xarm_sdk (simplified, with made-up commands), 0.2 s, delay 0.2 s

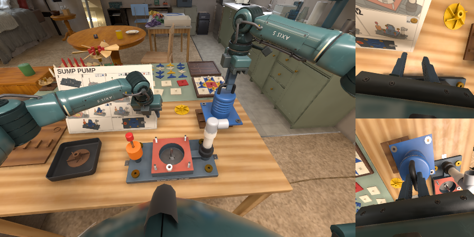R 576 -234 251, 0 2 -100, -100 0 0, 12. L 592 66 107, 32 -11 -94, -12 -99 7, 36. Base. Camera 113 -7 545, 71 -6 -70, -8 -100 0
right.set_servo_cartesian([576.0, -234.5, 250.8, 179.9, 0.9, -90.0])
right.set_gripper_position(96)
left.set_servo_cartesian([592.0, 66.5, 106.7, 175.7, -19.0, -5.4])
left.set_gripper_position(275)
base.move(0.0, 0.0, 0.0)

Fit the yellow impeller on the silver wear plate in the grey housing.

right.set_servo_cartesian([574.8, -234.1, 256.8, 180.1, 0.9, -90.0])
right.set_gripper_position(0)
left.set_servo_cartesian([629.0, -26.4, 85.5, 178.6, -29.5, -15.9])
base.move(-0.1, -0.1, 0.0)
